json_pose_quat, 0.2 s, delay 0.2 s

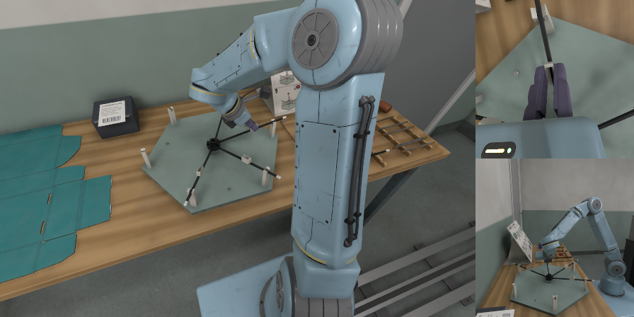R 486 -52 828, -1 -61 -79, -100 0 1, 9. Base. Camera 14 159 1267, 63 -22 -75, -33 -95 0
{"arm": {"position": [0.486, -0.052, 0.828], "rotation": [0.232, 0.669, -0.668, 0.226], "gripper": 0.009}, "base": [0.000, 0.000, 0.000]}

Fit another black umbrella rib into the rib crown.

{"arm": {"position": [0.486, -0.052, 0.823], "rotation": [0.228, 0.667, -0.670, 0.234], "gripper": 0.000}}
